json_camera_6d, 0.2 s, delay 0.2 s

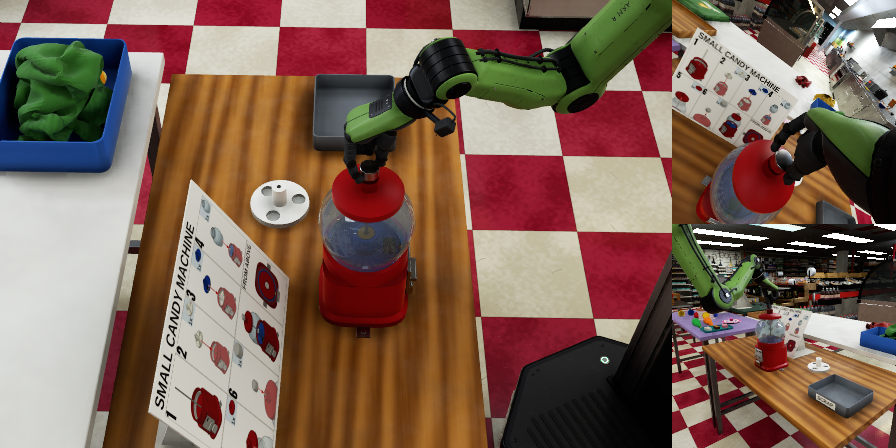R 52 -87 1479, 0 64 77, -100 -5 3, 7, tips -4 31 125, 33 62 126, 7 45 69, -10 41 62. Base. Camera 1406, 1 -64 -77
{"arm": {"position": [0.052, -0.087, 1.479], "rotation": [-0.057, 0.767, -0.639, -0.998, -0.046, 0.034], "gripper": 0.007, "thumb": [-0.004, 0.031, 0.125], "index": [0.033, 0.062, 0.126], "middle": [0.007, 0.045, 0.069], "ring": [-0.010, 0.041, 0.062]}, "base": [0.000, 0.000, 0.000]}

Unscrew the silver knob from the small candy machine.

{"arm": {"position": [0.051, -0.086, 1.480], "rotation": [-0.056, 0.767, -0.639, -0.998, -0.045, 0.034], "gripper": 0.021, "thumb": [0.016, 0.022, 0.125], "index": [0.015, 0.071, 0.126], "middle": [0.007, 0.045, 0.069], "ring": [-0.010, 0.041, 0.061]}, "base": [0.000, 0.000, 0.000]}
